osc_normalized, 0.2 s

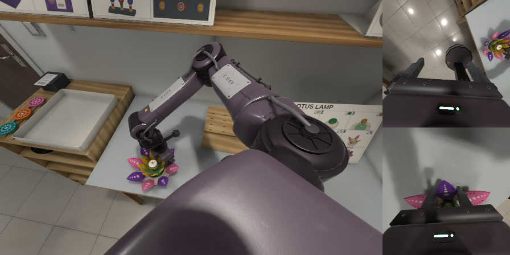R 405 -201 57, -4 -23 -97, -99 16 0, 50. L 428 279 422, 0 0 -100, 0 -100 0, 110. Base. Head -45 54. Camera 108 -51 716, 42 -42 -81, -71 -71 0

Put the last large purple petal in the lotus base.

[-0.002, -0.007, -0.037, 0.050, -0.008, 0.000, -0.19, 0.000, 0.000, 0.000, 0.000, 0.000, 0.000, -1.00, 0.000, 0.000, 0.000, 0.000, 0.000]
